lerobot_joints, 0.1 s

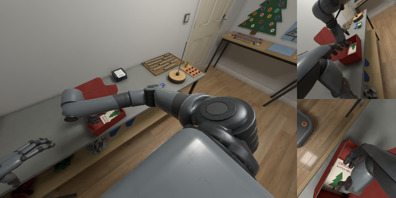R joints 56 18 -63 88 50 -95 -15, 525 16 922, 7 -64 -76, 12 76 -63, 47, tips 17 15 123, 26 79 125, 6 79 124, -15 79 121. L joints -11 38 18 126 84 -85 -47, 428 304 973, 9 -18 -98, -46 87 -20, 96, tips 17 37 107, 32 -130 106, 6 -131 107, -20 -130 104. Torso joints 720. Base. Head -37 52. Camera 111 -43 1469, 50 -37 -78, -60 -80 0
{"right_j1.pos": 55.9, "right_j2.pos": 17.8, "right_j3.pos": -62.8, "right_j4.pos": 88.2, "right_j5.pos": 49.7, "right_j6.pos": -95.1, "right_j7.pos": -14.7, "right_grip.pos": 49, "right_thumb_x.pos": 16.6, "right_thumb_y.pos": 15.0, "right_thumb_z.pos": 123.3, "right_index_x.pos": 26.4, "right_index_y.pos": 78.5, "right_index_z.pos": 124.5, "right_middle_x.pos": 5.6, "right_middle_y.pos": 78.8, "right_middle_z.pos": 124.4, "right_ring_x.pos": -15.4, "right_ring_y.pos": 78.7, "right_ring_z.pos": 121.2, "left_j1.pos": -11.4, "left_j2.pos": 38.1, "left_j3.pos": 17.9, "left_j4.pos": 125.5, "left_j5.pos": 83.9, "left_j6.pos": -85.4, "left_j7.pos": -46.9, "left_grip.pos": 100, "left_thumb_x.pos": 16.6, "left_thumb_y.pos": 36.5, "left_thumb_z.pos": 106.7, "left_index_x.pos": 31.8, "left_index_y.pos": -129.7, "left_index_z.pos": 106.4, "left_middle_x.pos": 5.6, "left_middle_y.pos": -131.0, "left_middle_z.pos": 107.4, "left_ring_x.pos": -20.5, "left_ring_y.pos": -130.3, "left_ring_z.pos": 104.1, "t1.pos": 720.2, "forward.pos": 0.0, "left.pos": 0.0, "turn_left.pos": 0.0, "pan.pos": -36.6, "tilt.pos": 51.5}

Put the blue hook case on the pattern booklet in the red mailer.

{"right_j1.pos": 46.9, "right_j2.pos": 28.6, "right_j3.pos": -57.6, "right_j4.pos": 104.4, "right_j5.pos": 49.0, "right_j6.pos": -93.7, "right_j7.pos": -11.8, "right_grip.pos": 57, "right_thumb_x.pos": 16.7, "right_thumb_y.pos": 11.4, "right_thumb_z.pos": 123.3, "right_index_x.pos": 27.1, "right_index_y.pos": 82.4, "right_index_z.pos": 124.5, "right_middle_x.pos": 5.6, "right_middle_y.pos": 82.6, "right_middle_z.pos": 124.4, "right_ring_x.pos": -16.1, "right_ring_y.pos": 82.6, "right_ring_z.pos": 121.2, "left_j1.pos": -11.4, "left_j2.pos": 38.1, "left_j3.pos": 17.8, "left_j4.pos": 125.6, "left_j5.pos": 83.7, "left_j6.pos": -85.4, "left_j7.pos": -46.8, "left_grip.pos": 100, "left_thumb_x.pos": 16.6, "left_thumb_y.pos": 37.1, "left_thumb_z.pos": 106.3, "left_index_x.pos": 31.4, "left_index_y.pos": -130.0, "left_index_z.pos": 106.9, "left_middle_x.pos": 5.6, "left_middle_y.pos": -131.1, "left_middle_z.pos": 107.3, "left_ring_x.pos": -20.0, "left_ring_y.pos": -130.3, "left_ring_z.pos": 103.9, "t1.pos": 720.2, "forward.pos": 0.2, "left.pos": 0.0, "turn_left.pos": 0.0, "pan.pos": -36.6, "tilt.pos": 51.5}
